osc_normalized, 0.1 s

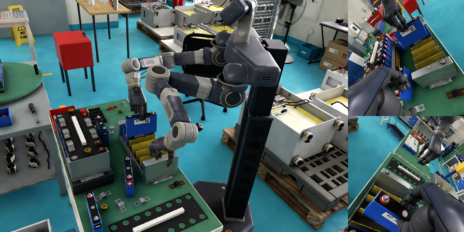R 463 126 227, -1 3 -100, -41 91 3, 24, tips 15 27 125, 23 66 126, 5 66 126, -10 43 56, -22 41 51. L 333 409 218, 0 0 -100, -71 71 0, 40, tips 15 -19 124, 24 -74 126, 6 -74 125, -10 -40 66, -21 -39 59. Base. Camera 290 1222 962, 1 -83 -55, -100 -5 6

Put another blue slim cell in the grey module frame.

[-0.011, -0.001, -0.059, 0.002, -0.010, 0.044, 0.81, 0.000, 0.000, 0.000, 0.000, 0.000, 0.000, 0.000, 0.000, 0.000, 0.000, 0.000, 0.000, 0.000, 0.000, 0.000, 0.000, 0.000, 0.000, 0.000, 0.000, 0.000, 0.16, 0.000, 0.000, 0.000, 0.000, 0.000, 0.000, 0.000, 0.000, 0.000, 0.000, 0.000, 0.000, 0.000, 0.000, 0.000, 0.000, 0.000, 0.000]
